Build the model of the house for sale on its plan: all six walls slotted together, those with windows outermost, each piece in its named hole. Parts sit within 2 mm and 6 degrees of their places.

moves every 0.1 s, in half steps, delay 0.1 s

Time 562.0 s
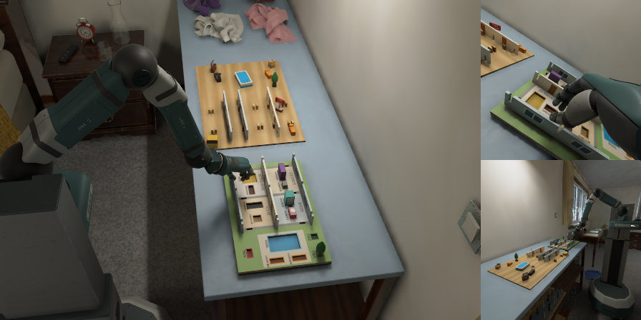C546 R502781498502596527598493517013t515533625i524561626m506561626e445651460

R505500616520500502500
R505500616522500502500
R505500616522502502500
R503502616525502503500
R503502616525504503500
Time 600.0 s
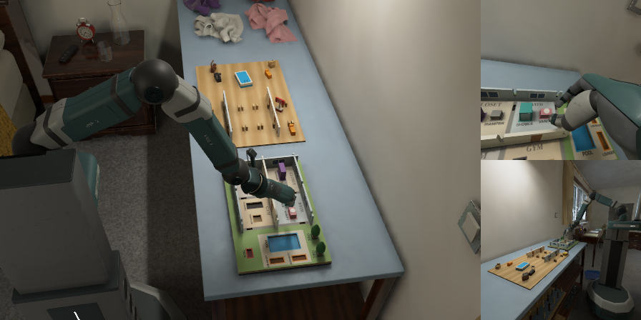C546 R534778470518590539593498462007t515530624i516562625m507543574e455655453

R411502568516498496500
R411502568516496496500i500502500
R411502566516494496500
R413502568514492498500
R419502564510490499500
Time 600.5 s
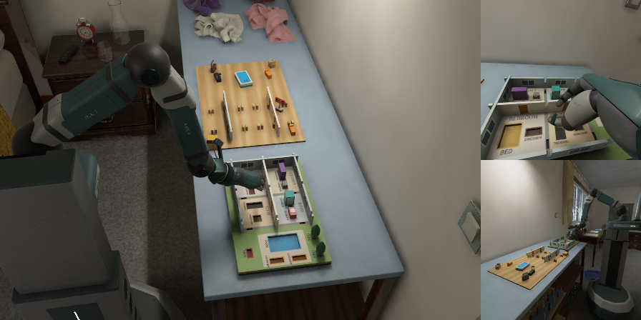C546 R511778487521584551593499464011t515528625i516565625m507543575e451651463

R446502542
R478500519504498500500
R497500506502500502500
hold
hold
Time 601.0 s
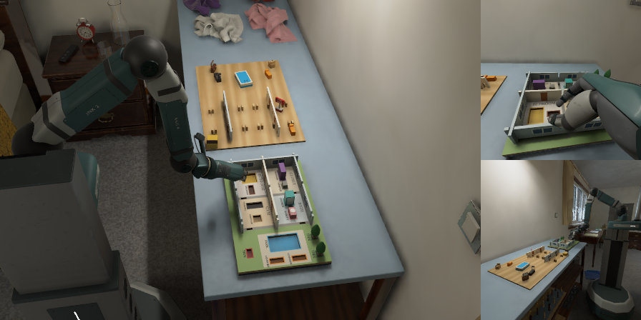C546 R500778496519581556595500468011t515528625i516565625m507543575e449651468

hold
hold
B501500500
B505500500
B512500500
B519500501
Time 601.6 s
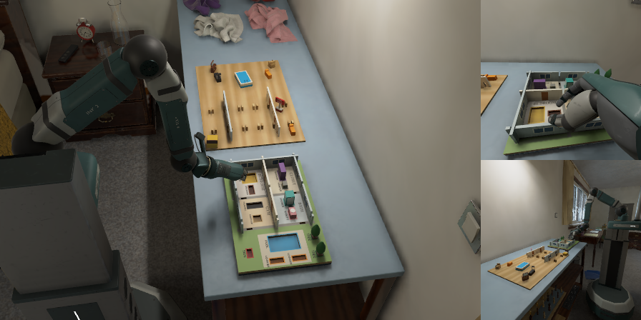C546 R500778497518581556595501468011t515528625i516565625m507543575e449650469

B526500501
B532500500
B539500500
B544500500
B550500501
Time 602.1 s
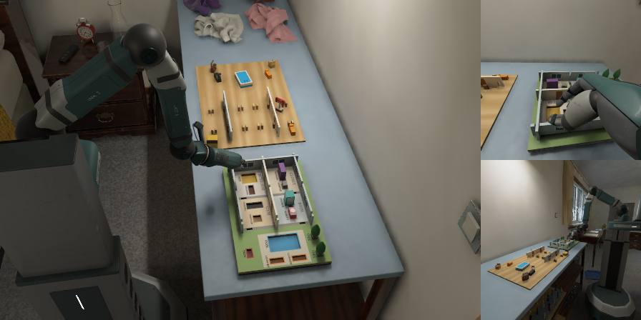C546 R498778510518581556595501468011t515528625i516565625m507543575e447650483

B555500501
B560500501
R500500502 B563500500
B567500500
B570500501
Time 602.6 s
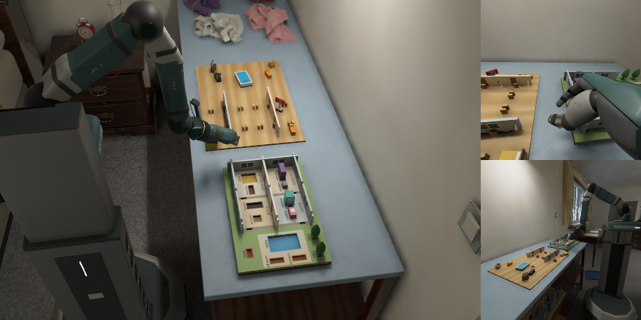C546 R493778539518581556595500469011t515528625i516565625m507543575e442650511

B573500501
B575500501
B577500501
B578500501
B579500501
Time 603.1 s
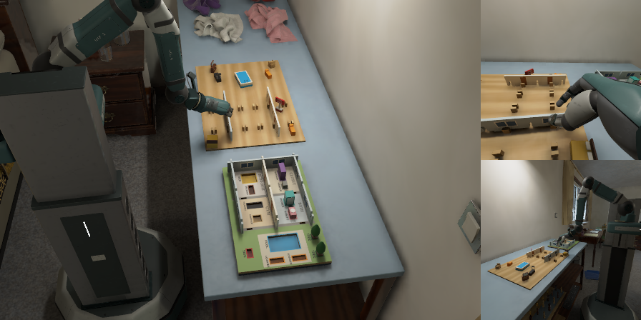C546 R487778576518581556595500469011t515528625i516565625m507543575e436650548

B577500501
B577500501
B575500501
B573500501
B570500501
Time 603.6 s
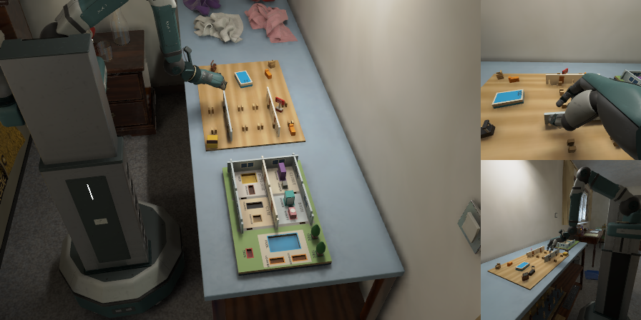C546 R481778616518581556595500469011t515528625i516565625m507543575e430650588

B567500500
B563500500
B559500501
B554500501
B549500501
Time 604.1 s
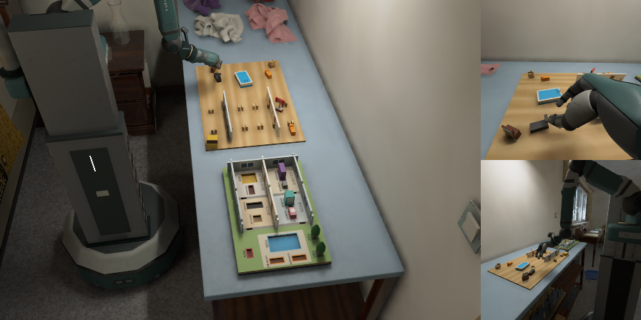C546 R475778650518581556595500469011t515528625i516565625m507543575e424650621

B544500500
B539500500
B532500500
B526500500
B519500500
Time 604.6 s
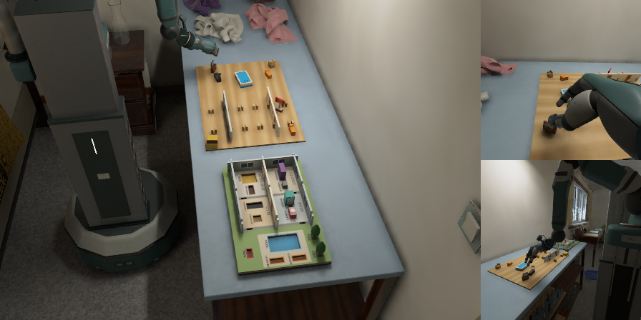C546 R472778671518581556595500469011t515528625i516565625m507543575e421650643

B512500500
hold
hold
hold
hold
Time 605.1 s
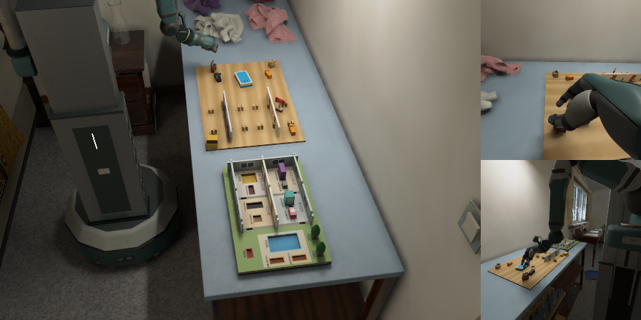C546 R471778676518581556595500469011t515528625i516565625m507543575e420650648

hold
R509512489498502500500
R518528480496502500500
R516546484
R507554491
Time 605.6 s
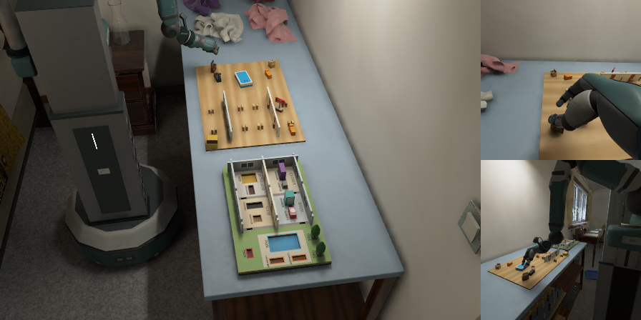C546 R472781675518582555595500469011t515528625i516565625m507543575e422653647

R502538496
R500516498
hold
hold
R500522498
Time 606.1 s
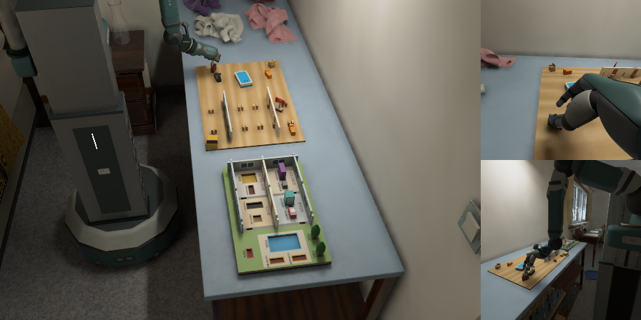C546 R473788674518582554595500468011t515528625i516565625m507543575e426660648

R500544496
R500548498
R500534500500500500500
R498518498
R500506498
